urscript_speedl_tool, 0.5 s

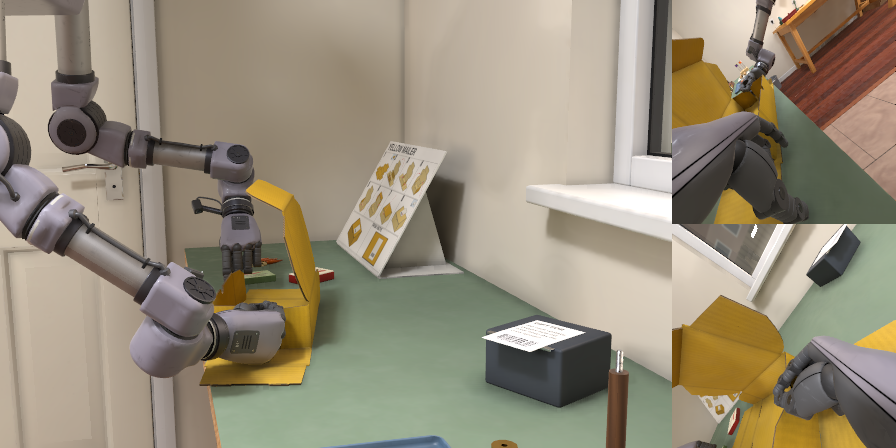R -113 316 1157, 2 2 100, 98 21 -3, 0, tips 14 42 124, 21 48 123, 5 45 63, -12 43 56, -28 40 51. L -204 355 1476, 1 100 -5, -15 5 99, 50, tips 15 -2 125, 24 -91 126, 5 -44 74, -11 -40 66, -27 -38 59. Base. Camera 1180, 0 16 99, 100 1 0

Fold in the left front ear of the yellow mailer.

speedl(in_tool([0.000, 0.000, 0.000, 0.00, 0.00, 0.00]), a=5) # right
rq_move(255) # right
set_thumb([0.001, 0.002, -0.001]) # right
set_index([0.000, -0.002, -0.001]) # right
set_middle([0.000, 0.000, 0.000]) # right
set_ring([0.000, 0.000, 0.000]) # right
set_little([0.000, 0.000, 0.000]) # right
speedl(in_tool([-0.103, -0.049, 0.001, 0.09, -0.01, -0.12]), a=5) # left
rq_move(122) # left
set_thumb([0.000, 0.000, 0.000]) # left
set_index([0.000, 0.000, 0.000]) # left
set_middle([0.000, 0.000, 0.000]) # left
set_ring([0.000, 0.000, 0.000]) # left
set_little([0.000, 0.000, 0.000]) # left
set_base([0.000, 0.000, 0.000])
